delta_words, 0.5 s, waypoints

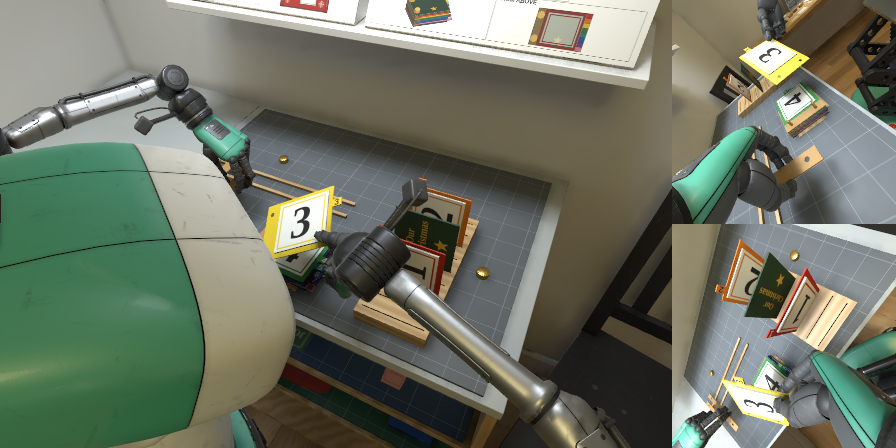R -45 498 458, -63 27 73, 48 87 10, 0, tips 15 39 124, 16 53 126, 7 45 63, -10 43 56, -22 42 51. L -246 582 704, 0 100 1, -88 0 48, 20, tips 15 -30 124, 24 -65 126, 6 -65 125, -10 -41 57, -22 -41 52. Base. Camera 667, -4 71 70, 100 6 0

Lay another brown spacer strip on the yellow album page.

R left 36 down 29 away 29 tipnear 5 cw 14 tipleft 16t502513495i502487495m500499501r500499500l500500500 L up 1 near 12 tipnear 1 close 14t501489497i499507498m499504499r500499499l500500500 B500500500
